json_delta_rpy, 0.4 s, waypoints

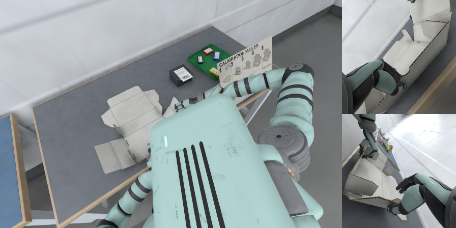R 454 -183 140, 29 29 -91, 39 83 40, 41, tips 13 12 104, 17 65 105, 3 66 105. L 363 38 52, 15 0 -99, -99 4 -15, 0, tips 13 -31 103, 16 -41 103, 5 -41 103. Base. Camera 58 69 842, 49 -23 -84, -49 -87 -5

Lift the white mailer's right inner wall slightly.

{"right": {"position": {"x": -2.5, "y": 65.1, "z": 32.6}, "rotation": {"roll": -2.7, "pitch": 1.6, "yaw": 0.5}, "grip": 0.48, "thumb": {"thumb_x": 0.2, "thumb_y": 1.2, "thumb_z": 0.0}, "index": {"index_x": 0.0, "index_y": 0.1, "index_z": 0.0}, "middle": {"middle_x": 0.0, "middle_y": -0.1, "middle_z": 0.0}}, "left": {"position": {"x": 1.3, "y": 0.5, "z": -5.9}, "rotation": {"roll": 0.0, "pitch": 0.4, "yaw": -0.1}, "thumb": {"thumb_x": 2.8, "thumb_y": -24.8, "thumb_z": -12.2}, "index": {"index_x": 0.1, "index_y": 13.8, "index_z": -7.3}, "middle": {"middle_x": -0.8, "middle_y": 6.8, "middle_z": -3.7}}}
